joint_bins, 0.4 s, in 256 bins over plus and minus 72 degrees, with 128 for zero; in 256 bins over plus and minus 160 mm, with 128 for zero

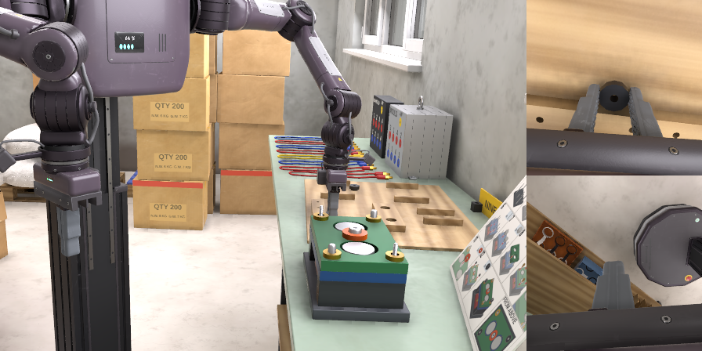R joints 102 71 -120 122 -72 -6 48, 369 -299 167, 0 0 -100, -100 0 0, 0. L joints 83 91 -128 101 -45 -8 -40, 281 482 27, 0 0 -100, 68 -73 0, 31. Torso joints 846. Base. Camera 1102 -676 491, -66 71 -26, 73 69 3

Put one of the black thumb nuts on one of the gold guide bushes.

128 128 128 128 128 128 128 1 134 139 140 138 109 126 127 48 128 128 128 128
